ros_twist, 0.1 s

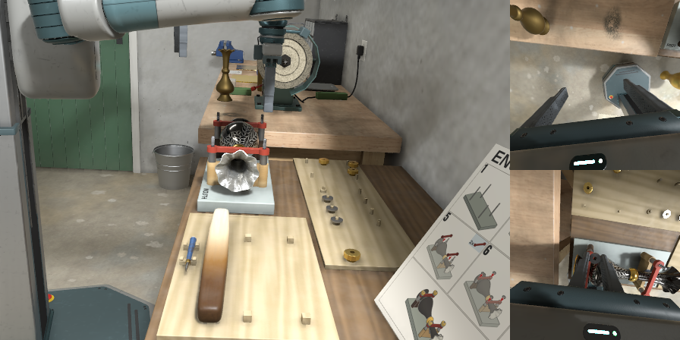R 562 -97 982, 0 -1 -100, -25 -97 1, 26. L 380 332 1078, 0 0 -100, 0 -100 0, 128. Base. Camera 180 -1302 1237, 27 91 -33, 96 -26 5

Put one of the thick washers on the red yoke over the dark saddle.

right_twist: {linear: {x: -0.017, y: 0.031, z: -0.020}, angular: {x: 0.00, y: 0.00, z: 0.00}}
right_gripper: {position: 0.023}
left_twist: {linear: {x: 0.000, y: 0.000, z: 0.000}, angular: {x: 0.00, y: 0.00, z: 0.00}}
left_gripper: {position: 0.128}
cmd_vel: {linear: {x: 0.000, y: 0.000}, angular: {z: 0.00}}
